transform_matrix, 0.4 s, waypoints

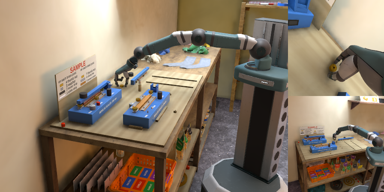R 550 -621 27, 0 0 -100, 60 -80 0, 21, tips 15 22 124, 15 72 126, 6 44 74. Base. Camera 1691 869 701, -62 -69 -37, -75 66 1
matrix: 0.798 0.602 0.000 0.550 0.602 -0.798 0.003 -0.621 0.002 -0.003 -1.000 0.027; gripper: 0.021; thumb: 0.015 0.022 0.124; index: 0.015 0.072 0.126; middle: 0.006 0.044 0.074
base: 0.000 0.000 0.000

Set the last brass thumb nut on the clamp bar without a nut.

matrix: 0.799 0.601 -0.002 0.549 0.601 -0.799 0.002 -0.621 0.000 -0.003 -1.000 0.027; gripper: 0.008; thumb: 0.015 0.030 0.124; index: 0.015 0.060 0.125
